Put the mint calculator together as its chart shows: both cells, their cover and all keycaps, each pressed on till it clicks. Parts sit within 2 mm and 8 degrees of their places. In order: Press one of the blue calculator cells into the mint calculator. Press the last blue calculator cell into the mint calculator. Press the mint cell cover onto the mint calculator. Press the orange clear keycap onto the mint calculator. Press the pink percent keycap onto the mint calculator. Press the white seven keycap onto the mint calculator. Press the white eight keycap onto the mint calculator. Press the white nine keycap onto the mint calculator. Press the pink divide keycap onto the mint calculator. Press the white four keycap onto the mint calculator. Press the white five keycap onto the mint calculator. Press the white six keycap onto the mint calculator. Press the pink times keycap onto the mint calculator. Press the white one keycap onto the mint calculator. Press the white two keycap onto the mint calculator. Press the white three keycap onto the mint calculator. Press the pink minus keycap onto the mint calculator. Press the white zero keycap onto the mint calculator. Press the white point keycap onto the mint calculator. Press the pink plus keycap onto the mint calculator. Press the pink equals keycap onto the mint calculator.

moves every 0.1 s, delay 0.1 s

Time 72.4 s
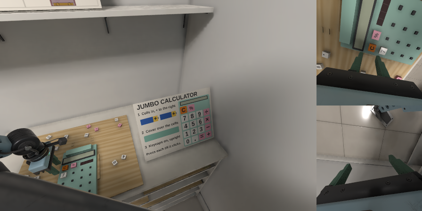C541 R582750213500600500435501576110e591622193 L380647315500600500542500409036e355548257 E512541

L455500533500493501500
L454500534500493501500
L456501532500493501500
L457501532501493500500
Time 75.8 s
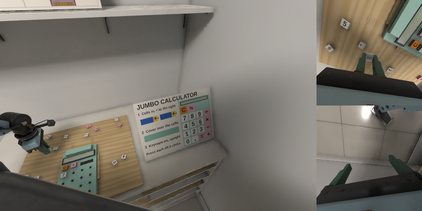C541 R582750213500600500435501576110e591622192 L364645330500600501551501414019e357551263 E512541

L554501469499507499500
L552500470499507500500
L549500471499507500500
L542502476500506499500
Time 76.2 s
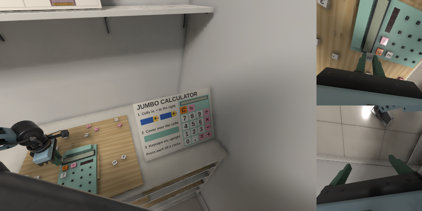C541 R582750213500600500435501576110e591622192 L387645317500600500541500409019e356549259 E512541

L532505481500504499500
L520507488
L510507494500501500500
L503506498500501500500
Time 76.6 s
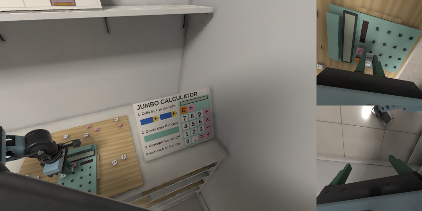C541 R582750213500600500435501576110e591621192 L401647308500600500536500407019e356551261 E512541

L501504500
hold
L500501500
hold
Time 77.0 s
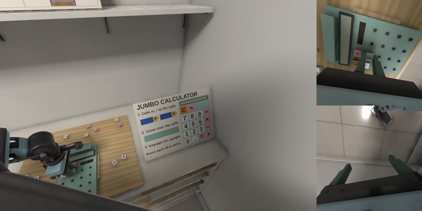C541 R582750213500600500435501576110e591622192 L402648308500600500535500406019e357551262 E512541

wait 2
L499502501
L498505501
L499507500
L500506500
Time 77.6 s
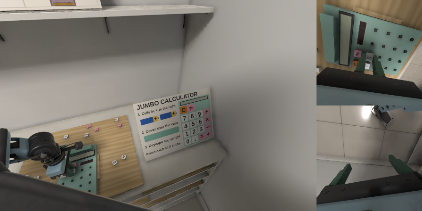C541 R582750213500600500435501576110e591622192 L401649308500600500535500406019e357552262 E512541

L500507500
L500508499
L500509499
L500511499
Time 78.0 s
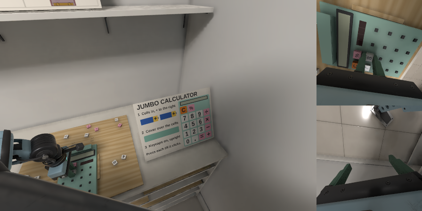C541 R582750213500600500435500576110e591622193 L401651309500600501535501406019e357553263 E512541

L500507499
L500503499
L500502499
hold
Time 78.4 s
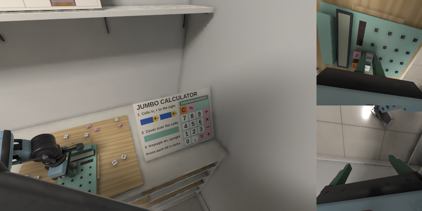C541 R582750212500600499435501576110e591621192 L401651308500600501535501406019e357553263 E512541

hold
hold
L500500500500500500500
hold
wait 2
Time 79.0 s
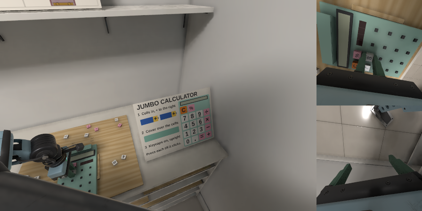C541 R582750213500600500435501576110e591622192 L401651308500600501535501406019e357553263 E512541

L500500500500500500510
L500500500500500500505
hold
L500497500
L499493500
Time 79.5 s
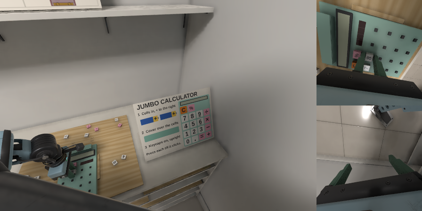C541 R582750213500600500435501576110e591621192 L401651308499600501535501406024e357553263 E512541

L490491499500502500500
L479491498500505500514
L463494497500508500500
L449498496500511500500
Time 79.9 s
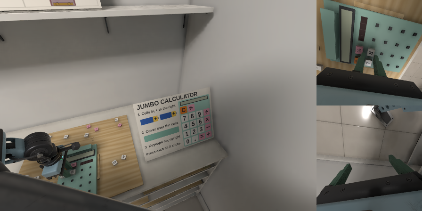C541 R582750213500600500435501576110e591621192 L397648308499600501531501405027e356549259 E512541

L440500495500513500500
L438500496500514500500
L439500495500514500500
L441500495500514500500
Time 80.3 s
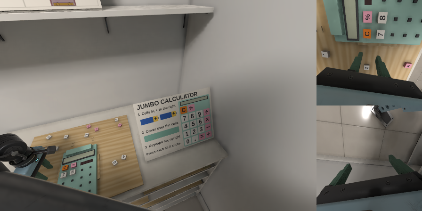C541 R582750213500600500435501576110e591622193 L370647306500600500511500401038e354540250 E512541

L449502496500512501500
L460504497500510501500e499504496
L475506498500507501500e499507498
L487507499e500504503
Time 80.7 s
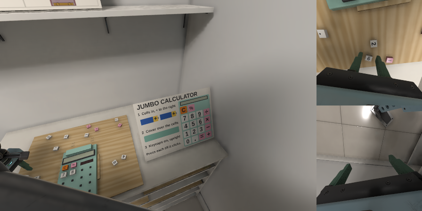C541 R582750213500600500435500576110e591622193 L350649304500600500495500400038e354541249 E512541

L495507499
L498504500500501500500
L500502500
hold
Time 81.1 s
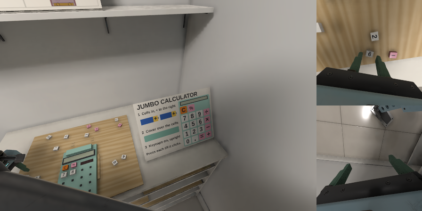C541 R582750213500600500435501576110e591622193 L348651304500600500493500400038e354541250 E512541

hold
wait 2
L502503500
L503506500500499500500
L502508500
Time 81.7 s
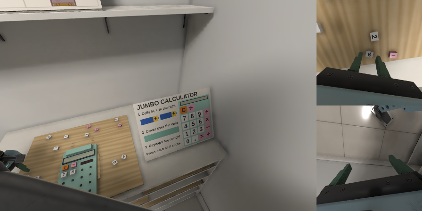C541 R582750213500600500435501576110e591622193 L348651304500600500493500400038e354541250 E512541

L500509500
L500507500
L501505500500500500462
hold
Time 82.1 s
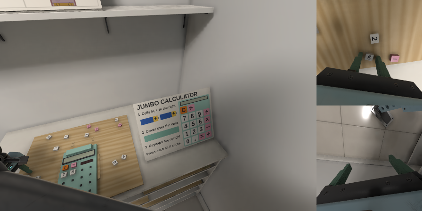C541 R582750213500600500435501576110e591622193 L349655304500600500494500400036e354543252 E512541

hold
hold
L499499500
L500494500
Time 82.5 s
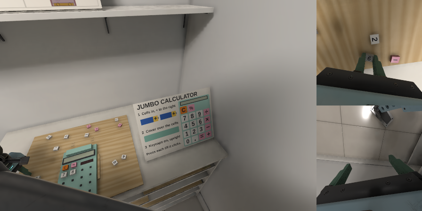C541 R582750213500600500435501576110e591622193 L349655304500600500494500400021e354543252 E512541

L502489501500501500500
L511484501500506500500
L522481503500512500500
L537485504500520500500
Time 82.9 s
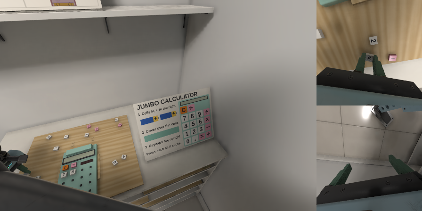C541 R582750213500600500435501576110e591622193 L354649304500600500485500401021e354540249 E512541

L549492506500526500500
L555497507500529500500
L557499507500531500500
L558500507499531500500
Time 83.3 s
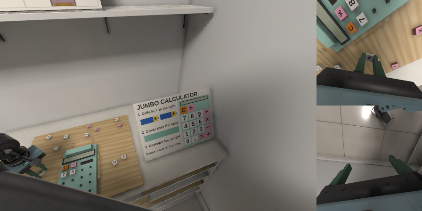C541 R582751213500600500435501576110e591622193 L373647307500600500451500413021e354541251 E512541

L557500507499531499500
L555500506500530499500
L553500506500528500500
L545501505500524500500
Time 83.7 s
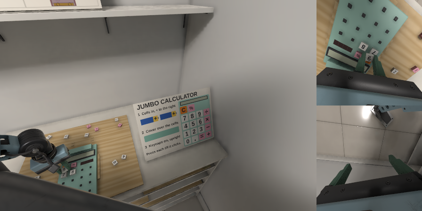C541 R582750213500600500435501576110e591622193 L399647310500600500415500448021e357551261 E512541

L534502505500518500500
L521503502500511499500
L510504501500506499500
L503504500
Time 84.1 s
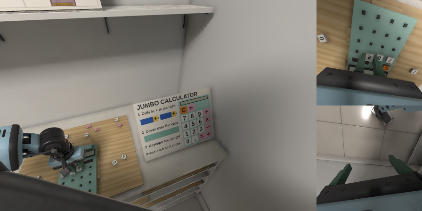C541 R582750213500600500435501576110e591622193 L409648312500600500406500465021e359556266 E512541

L501503500
hold
hold
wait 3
L500502500
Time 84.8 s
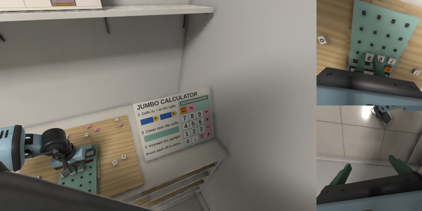C541 R582750213500600500435501576110e591622193 L410649312501600500406500465021e359557267 E512541

L500504501
L500505501
L500506500
L500507500
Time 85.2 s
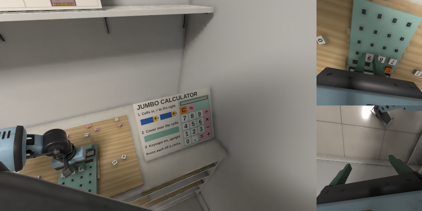C541 R582750213500600500435501576110e591622193 L410650312500600500406500465021e359558268 E512541

L500508500
L500509500
L500511500
L500506500
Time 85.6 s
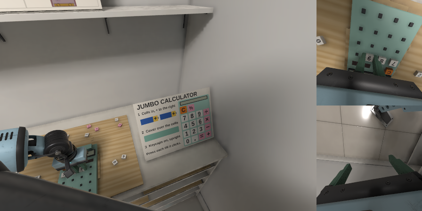C541 R582751213500600500435500576110e591622193 L410652313500600500406500465021e359559269 E512541

L500502500
L500501500
hold
hold
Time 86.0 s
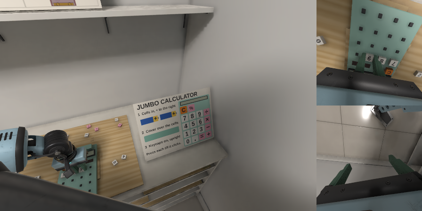C541 R582750213500600500435501576110e591622193 L410651312500600500406500465021e359558268 E512541

hold
L500501500500500500510
L500501500500500500505
hold
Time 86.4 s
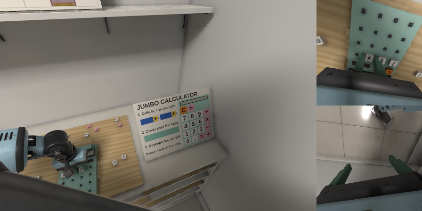C541 R582750213500600500435501576110e591622193 L410652312500600500406500465028e360558268 E512541

hold
L500499500
L500495500
L499489502
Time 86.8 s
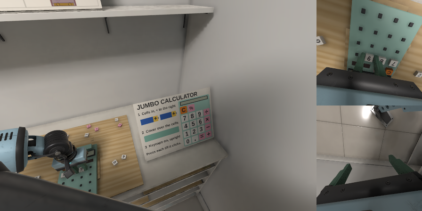C541 R582750213500600500435501576110e591622193 L410651312500600500406500465026e360558268 E512541

L497486510501499500500
L494486520501497500512
L489491533501495501500
L486497545501494501500e507507516
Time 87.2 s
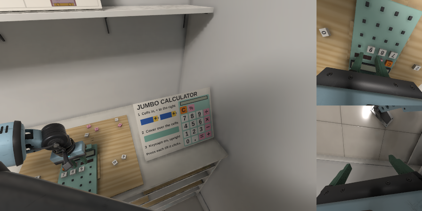C541 R582751213500600500435500576110e591622193 L408646318500600501407500463038e359557268 E512541

L484500551501493501500e511509522
L483500553502493501500
L483500552502493501500
L484501551502493501500
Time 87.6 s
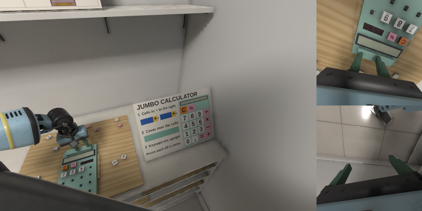C541 R582750213500600500435501576110e591622193 L400646342499600503412500452038e365562279 E512541

L484500552502493502500
L483500552502493502500
L484501551502493502500
L484502548502493501500
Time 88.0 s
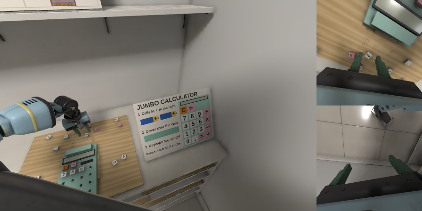C541 R582750213500600500435501576110e591622193 L393646364497600504418500443038e375568291 E512541

L487505541502494501500
L490509532501496501500
L494511520500497501500
L496510509
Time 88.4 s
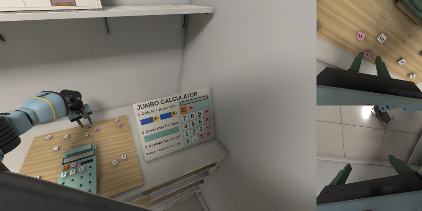C541 R582750213500600500435501576110e591622193 L389649378496600505422500437038e388572302 E512541

L498508503
L499505501
hold
hold
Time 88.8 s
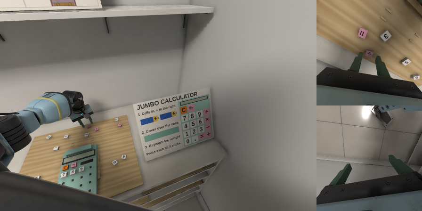C541 R582750213500600500435501576110e591622193 L389651379496600505422500437038e390573303 E512541

hold
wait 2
L501504499501501500500
L502507498
L502509498
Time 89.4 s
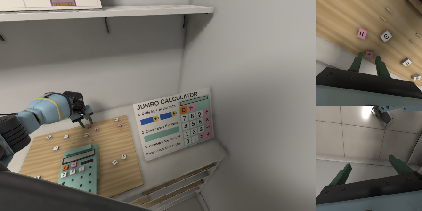C541 R582750213500600500435501576110e591622193 L389652378496600506422500438038e390573302 E512541

L501509500
L500507500
L500504500500500500462
hold
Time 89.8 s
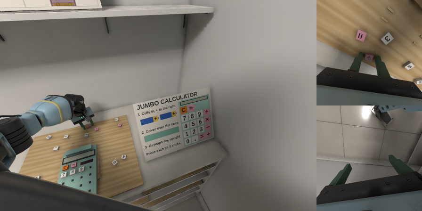C541 R582750213500600500435501576110e591622193 L389655378496600506422500438038e391575302 E512541

L500501500
hold
L500500500
L500495500
L501489499499499500500
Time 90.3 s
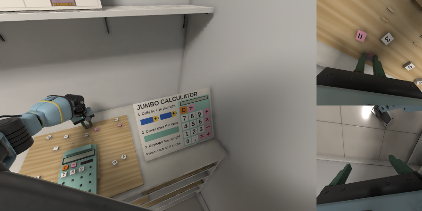C541 R582750213500600500435501576110e591622193 L389655378496600506422500438021e391575302 E512541

L503482494500492500500
L506479487500484500500
L509481478500473499500
L513486472499465499500
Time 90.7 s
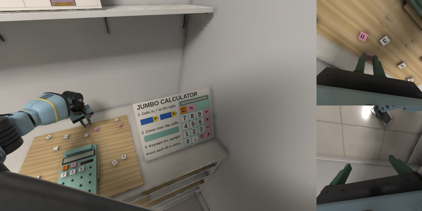C541 R582750213500600500435501576110e591622193 L391647375494600505433500426021e382570297 E512541

L514493468499460499500
L515498467499458499500
L515500467499457499500
L516500467499457499500
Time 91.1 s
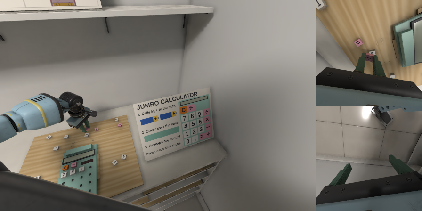C541 R582750213500600500435501576110e591622193 L397645361493600501486500401021e375568290 E512541

L516500467500457499500e488494488
L515501467500458500500
L515500468499458499500
L515500467499457499500
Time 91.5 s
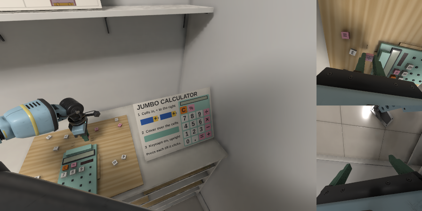C541 R582750213500600500435501576110e591622193 L404645347493600497547501412021e370566284 E512541

L515500467499457500500
L515500468499458500500
L515500468499458499500
L515500468500458499500
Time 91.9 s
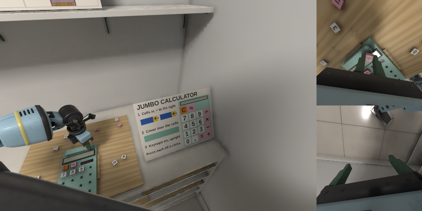C541 R582750213500600500435501576110e591622193 L409645335496600494586500449021e367565280 E512541

L514500468500458500500
L514501469499460500500
L512503474499467499500
L509505481499474499500
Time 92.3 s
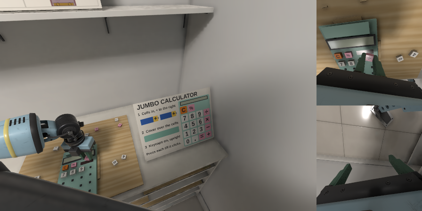C541 R582750213500600500435501576110e591622193 L416645319501600493599500514021e363563274 E512541

L505506488499484500500
L503507494500492500500
L501506498500497500500
L500504500
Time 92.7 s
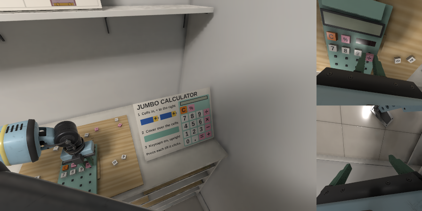C541 R582750213500600500435501576110e591622193 L418648315503600493594500534021e362563273 E512541

hold
hold
L500500500
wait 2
L500502500
L500504500
